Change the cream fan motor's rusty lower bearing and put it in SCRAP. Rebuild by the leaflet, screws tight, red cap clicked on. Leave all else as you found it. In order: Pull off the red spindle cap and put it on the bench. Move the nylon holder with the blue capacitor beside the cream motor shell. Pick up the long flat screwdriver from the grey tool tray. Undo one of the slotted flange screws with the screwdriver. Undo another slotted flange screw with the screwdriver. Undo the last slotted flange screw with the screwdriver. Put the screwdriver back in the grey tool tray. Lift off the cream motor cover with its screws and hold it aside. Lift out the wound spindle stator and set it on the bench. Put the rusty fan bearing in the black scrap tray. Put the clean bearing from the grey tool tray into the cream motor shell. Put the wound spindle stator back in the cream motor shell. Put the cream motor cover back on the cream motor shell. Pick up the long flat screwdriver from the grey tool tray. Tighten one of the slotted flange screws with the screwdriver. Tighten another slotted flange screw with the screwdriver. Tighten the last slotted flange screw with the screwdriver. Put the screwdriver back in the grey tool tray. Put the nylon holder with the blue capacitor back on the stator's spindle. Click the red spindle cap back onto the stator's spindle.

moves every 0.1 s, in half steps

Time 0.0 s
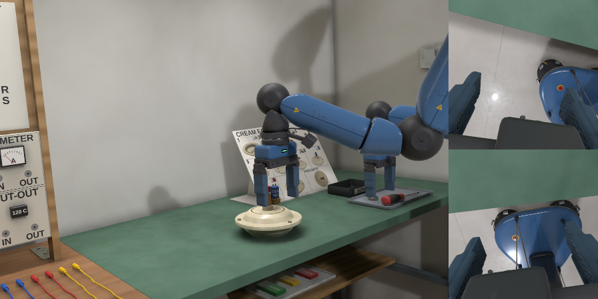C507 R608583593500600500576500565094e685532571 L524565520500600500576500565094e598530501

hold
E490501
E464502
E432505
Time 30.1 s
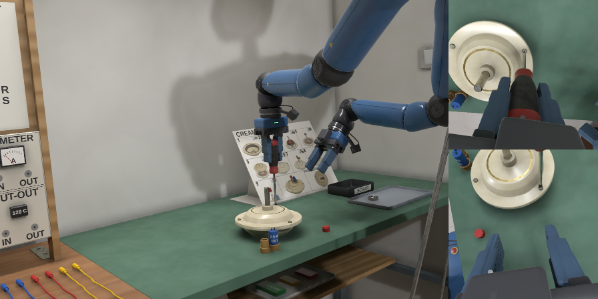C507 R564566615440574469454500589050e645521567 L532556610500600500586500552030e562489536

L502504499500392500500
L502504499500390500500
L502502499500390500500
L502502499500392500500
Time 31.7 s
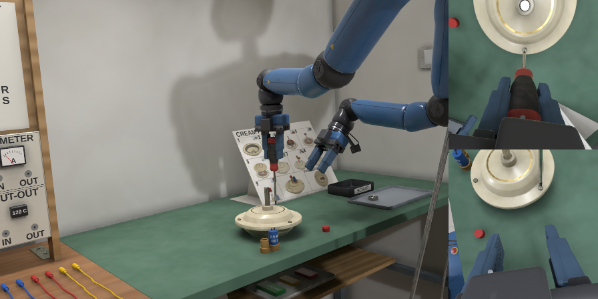C507 R564566615440574469454500589050e645521567 L533554610500600500420500560030e563490536

L500498500500554500500
L500498500500542500500
L500500500500538500500
L499500498500538500500
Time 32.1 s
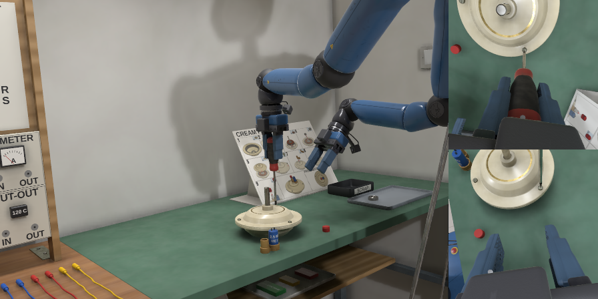C507 R564566615440574469454500589050e645521567 L533554610500600500444500583030e563490536

L499498498500544500500
L499498498500570500500
L500500500500600500500
L500500500500614500500
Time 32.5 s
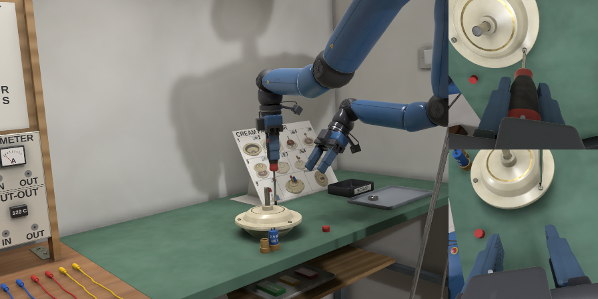C507 R564566615440574469454500589050e645521567 L532554610500600500501500600030e563490536

L500500500500616500500
L497500499500616500500
L497500499500618500500
L500500500500618500500
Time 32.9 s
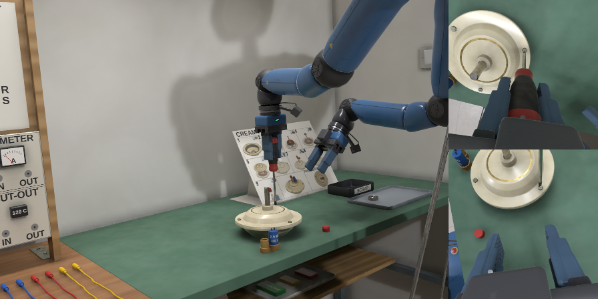C507 R564566615440574469454500589050e645521567 L532555610500600500571500570030e563490536

L501502502500616500500
L501502502500616500500
L500500500500610500500
L500500500502568499500
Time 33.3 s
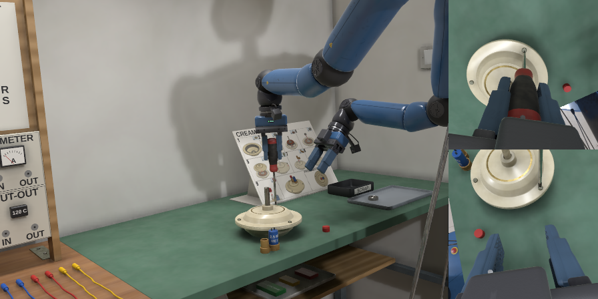C507 R564566615440574469454500589050e645521567 L532555610500600500600500491030e563489537

L500500500502524499500
hold
hold
hold
L497500499500498500500
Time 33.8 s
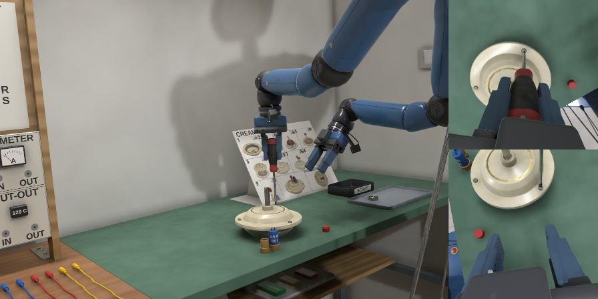C507 R564566615440574469454500589050e645521567 L532555610501600500598499481030e562489536

L497506499498486501500
L500510500498466501500
L502506499500432500500
L501506497500400500500
